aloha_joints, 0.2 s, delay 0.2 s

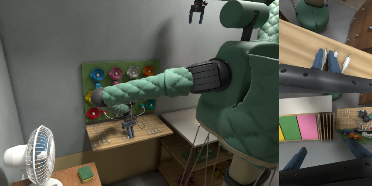R joints -18 136 40 101 -46 93 -144, 660 -338 883, 0 0 -100, 0 100 0, 110. L joints 66 38 -107 83 98 -80 43, 638 230 16, -56 1 -83, 2 100 0, 16. Torso joints 902. Base. Camera -402 910 906, 76 -53 -38, -56 -83 5
[1.149, 0.655, -1.873, 1.456, 1.718, -1.390, 0.749, 0.15, -0.323, 2.365, 0.697, 1.758, -0.799, 1.620, -2.521, 1.00, 0.902, 0.000, 0.000, 0.000]

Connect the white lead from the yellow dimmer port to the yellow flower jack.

[1.161, 0.635, -1.881, 1.416, 1.737, -1.394, 0.727, 0.15, -0.321, 2.365, 0.697, 1.759, -0.799, 1.620, -2.520, 1.00, 0.901, 0.000, 0.000, 0.000]
